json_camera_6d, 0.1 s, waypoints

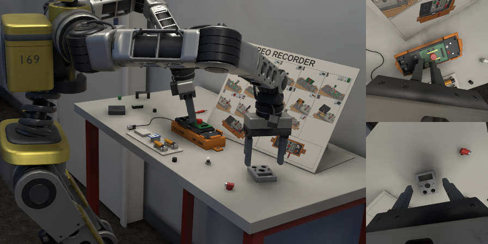R 206 96 1462, -4 94 33, -98 3 -21, 76. L 28 -17 1712, 19 92 33, 1 33 -94, 19. Base. Camera 615, 4 -94 -33
{"right": {"position": [0.206, 0.096, 1.462], "rotation": [0.207, 0.332, -0.920, -0.977, 0.029, -0.209], "gripper": 0.076}, "left": {"position": [0.028, -0.017, 1.712], "rotation": [0.982, -0.183, -0.051, 0.014, 0.335, -0.942], "gripper": 0.019}, "base": [0.000, 0.000, 0.000]}

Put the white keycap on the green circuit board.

{"right": {"position": [0.206, 0.097, 1.462], "rotation": [0.215, 0.332, -0.918, -0.976, 0.032, -0.217], "gripper": 0.076}, "left": {"position": [0.027, -0.012, 1.714], "rotation": [0.982, -0.180, -0.050, 0.014, 0.337, -0.942], "gripper": 0.006}, "base": [0.000, 0.000, -0.001]}
